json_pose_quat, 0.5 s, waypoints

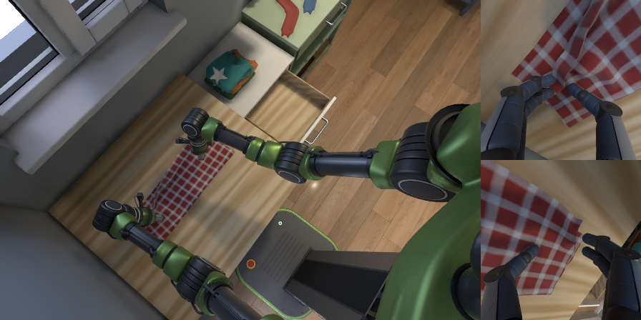R 629 -116 793, 23 -29 -93, 57 -73 37, 66, tips 0 -43 146, 12 41 146, -12 41 147. L 587 243 784, 3 2 -100, -74 -68 -4, 20, tips 0 19 145, 12 -18 147, -12 -17 147. Base. Camera 285 133 1918, 15 -24 -96, -79 -61 3
{"right": {"position": [0.629, -0.116, 0.793], "rotation": [0.177, 0.929, 0.319, 0.063], "gripper": 0.066, "thumb": [0.000, -0.043, 0.146], "index": [0.012, 0.041, 0.146], "middle": [-0.012, 0.041, 0.147]}, "left": {"position": [0.587, 0.243, 0.784], "rotation": [0.016, -0.915, 0.402, -0.011], "gripper": 0.020, "thumb": [0.000, 0.019, 0.145], "index": [0.012, -0.018, 0.147], "middle": [-0.012, -0.017, 0.147]}, "base": [0.000, 0.000, 0.000]}

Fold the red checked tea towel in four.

{"right": {"position": [0.629, -0.117, 0.789], "rotation": [0.182, 0.928, 0.320, 0.063], "gripper": 0.067, "thumb": [0.000, -0.044, 0.146]}, "left": {"position": [0.588, 0.243, 0.780], "gripper": 0.021, "thumb": [0.000, 0.020, 0.145], "middle": [-0.012, -0.018, 0.147]}}
